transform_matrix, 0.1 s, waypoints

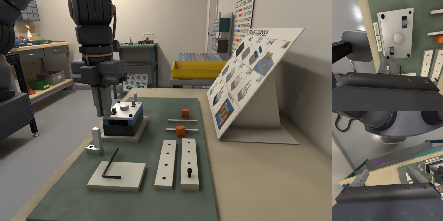R 273 -121 320, 0 0 -100, 0 100 0, 110. L 405 195 84, 0 1 -100, 100 2 0, 6. Base. Camera 693 -208 266, -29 89 -36, 95 31 -1
right matrix: -1.000 0.000 -0.002 0.273 0.000 1.000 0.000 -0.121 0.002 0.000 -1.000 0.320; gripper: 0.110
left matrix: -0.022 1.000 -0.001 0.405 1.000 0.022 0.006 0.195 0.006 -0.001 -1.000 0.084; gripper: 0.006
base: 0.000 0.000 0.000

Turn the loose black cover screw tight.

right matrix: -1.000 0.000 -0.001 0.273 0.000 1.000 -0.001 -0.121 0.001 -0.001 -1.000 0.320
left matrix: 0.817 0.577 -0.002 0.400 0.577 -0.817 0.003 0.198 0.001 -0.004 -1.000 0.083; gripper: 0.000
